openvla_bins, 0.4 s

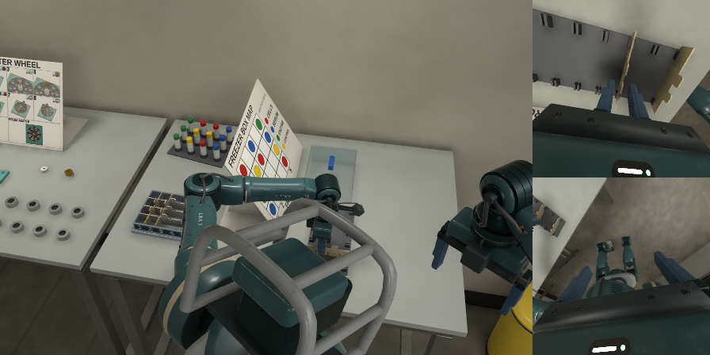R 325 167 806, 2 73 68, 69 48 -54, 110. L 153 182 1382, 2 73 68, -21 67 -71, 24. Base. Camera 1122, -2 -73 -68

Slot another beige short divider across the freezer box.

128 128 128 128 128 128 255 128 132 131 128 128 128 56 128 128 128
